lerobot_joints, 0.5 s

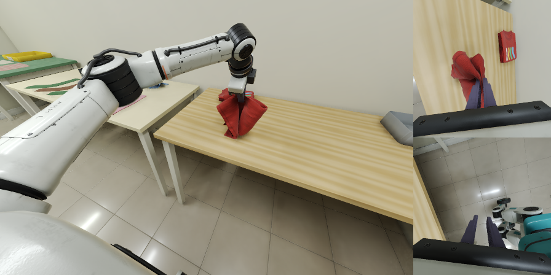R joints 128 82 -93 134 -61 110 -10, 266 -323 191, 0 0 -100, -92 39 0, 26. L joints 100 20 -86 66 69 -75 -42, 714 127 204, 60 -1 -80, 80 0 60, 8. Torso joints 275. Base. Head 24 40. Camera 148 35 454, 70 31 -64, 41 -91 0
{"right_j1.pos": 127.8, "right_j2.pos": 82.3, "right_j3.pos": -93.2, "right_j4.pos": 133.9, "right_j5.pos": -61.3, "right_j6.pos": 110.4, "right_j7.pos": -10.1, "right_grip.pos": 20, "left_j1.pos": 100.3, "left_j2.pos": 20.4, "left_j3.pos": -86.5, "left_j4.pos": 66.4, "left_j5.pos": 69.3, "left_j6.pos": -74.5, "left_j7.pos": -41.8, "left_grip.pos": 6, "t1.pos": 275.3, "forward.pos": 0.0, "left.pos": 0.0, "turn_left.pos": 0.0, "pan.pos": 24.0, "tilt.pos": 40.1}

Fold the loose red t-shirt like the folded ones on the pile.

{"right_j1.pos": 127.8, "right_j2.pos": 82.3, "right_j3.pos": -93.2, "right_j4.pos": 133.9, "right_j5.pos": -61.3, "right_j6.pos": 110.4, "right_j7.pos": -10.1, "right_grip.pos": 20, "left_j1.pos": 97.5, "left_j2.pos": 27.1, "left_j3.pos": -88.6, "left_j4.pos": 82.3, "left_j5.pos": 60.9, "left_j6.pos": -71.8, "left_j7.pos": -30.5, "left_grip.pos": 4, "t1.pos": 275.3, "forward.pos": 0.1, "left.pos": 0.0, "turn_left.pos": 0.0, "pan.pos": 24.0, "tilt.pos": 40.1}
